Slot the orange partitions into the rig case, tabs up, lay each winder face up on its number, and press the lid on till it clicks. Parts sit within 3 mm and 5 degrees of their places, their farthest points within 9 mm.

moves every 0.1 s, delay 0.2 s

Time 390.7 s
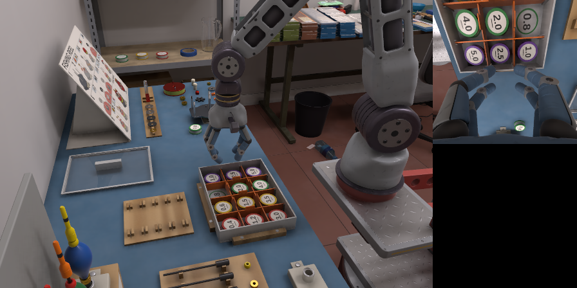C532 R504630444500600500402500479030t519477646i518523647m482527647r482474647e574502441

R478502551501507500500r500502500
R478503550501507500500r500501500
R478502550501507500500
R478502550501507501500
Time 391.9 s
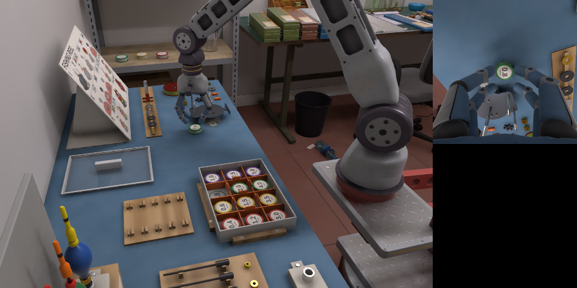C532 R479632495501600500400501504030t519477646i518523646m482523647r482477647e550515464

hold
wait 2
R500508499
R501516499500500501500
R501517500
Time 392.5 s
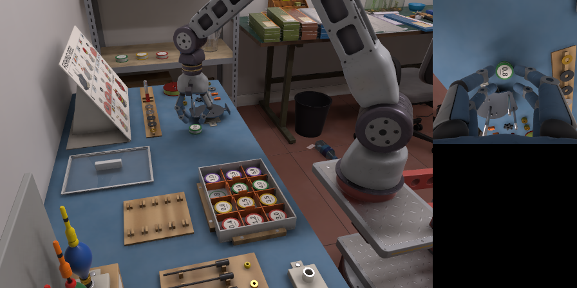C532 R479632496500600500400500504030t519477646i518523646m482523647r482477647e550515464

R500513500
R500508500
hold
hold
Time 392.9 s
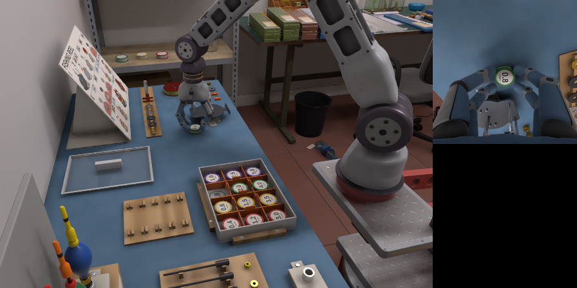C532 R480639495500600500400500504030t519477646i518523646m482523647r482477647e548517465

Rt500501500i500499500m500498500r500502500
Rt500504500i500495500m500495500r500505500
Rr500505500
Rt500504500i500495500m500495500r500505500
Rt500504500i500495500m500495500r500505500
Rt500504500i500495500m500495500r500505500
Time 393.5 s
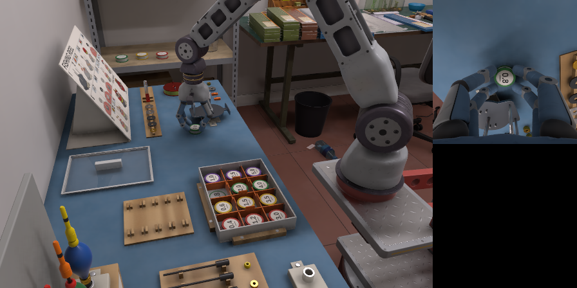C532 R480639495500600500400500504024t519480646i518520646m482520647r482480647e547517465

Rt500504500i500495500m500495500r500501500
Rt500504501i500495500m500494500
Rt500504500i500500499m500498499
Rt500505500i500500499m500499499r500500499
